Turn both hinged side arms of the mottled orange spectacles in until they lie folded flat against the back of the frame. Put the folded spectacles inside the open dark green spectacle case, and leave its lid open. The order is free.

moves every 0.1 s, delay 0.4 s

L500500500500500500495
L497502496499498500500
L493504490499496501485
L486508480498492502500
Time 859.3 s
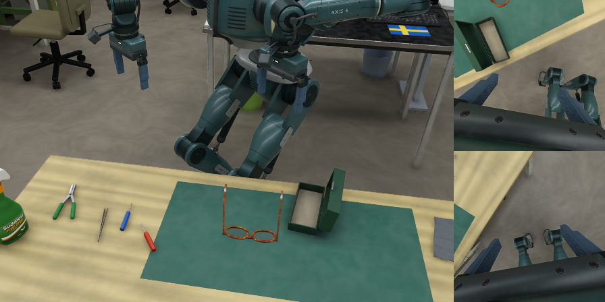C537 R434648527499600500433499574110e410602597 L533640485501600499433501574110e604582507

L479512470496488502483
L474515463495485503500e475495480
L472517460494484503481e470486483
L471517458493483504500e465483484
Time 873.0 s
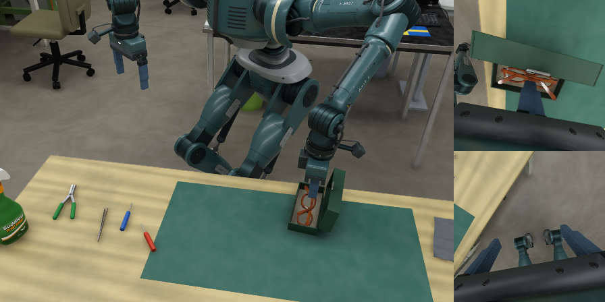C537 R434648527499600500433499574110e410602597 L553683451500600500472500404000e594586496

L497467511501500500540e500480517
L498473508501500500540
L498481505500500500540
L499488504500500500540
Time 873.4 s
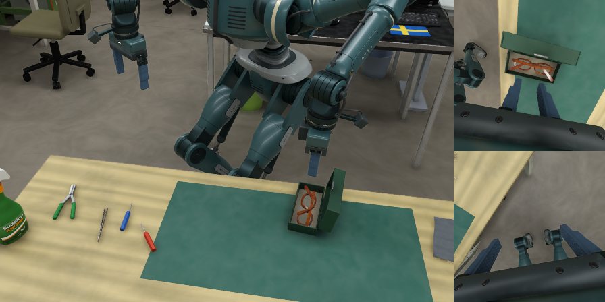C537 R434648527499600500433499574110e410601597 L552665455500600500471500404034e595574503

L500495502500500500540
L500499500500500500535
hold
hold
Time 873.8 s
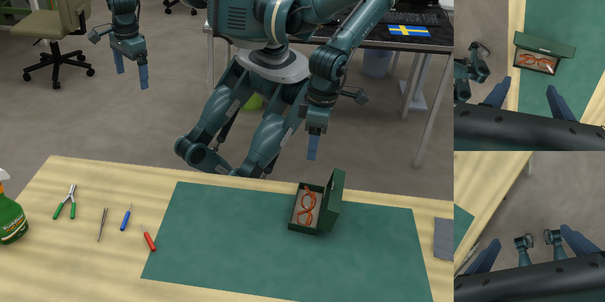C537 R434648527499600500433499574110e410602597 L551654458500600500472500404070e595567510

hold
hold
hold
hold
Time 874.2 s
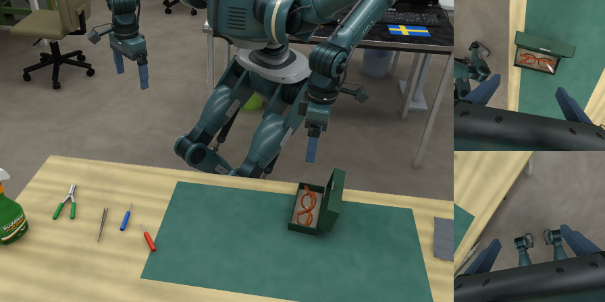C537 R434648527499600500433499574110e410602597 L551654458500600500472500404106e596567510

hold
hold
hold
hold
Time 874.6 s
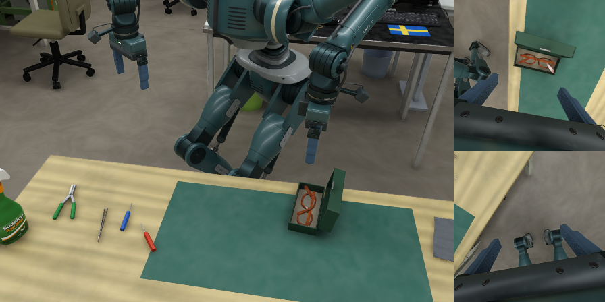C537 R434648527499600500433499574110e410602597 L551654458500600500472500404110e596567510

hold
hold
hold
hold
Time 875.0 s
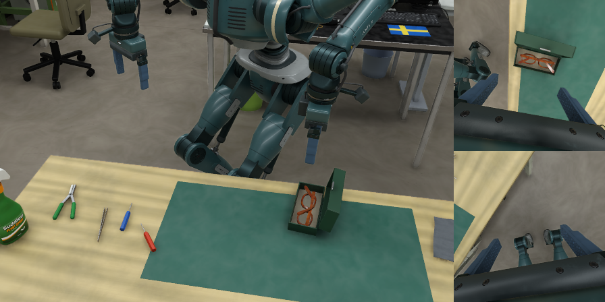C537 R434648527499600500433499574110e410602597 L551654458500600500472500404110e596567510

done
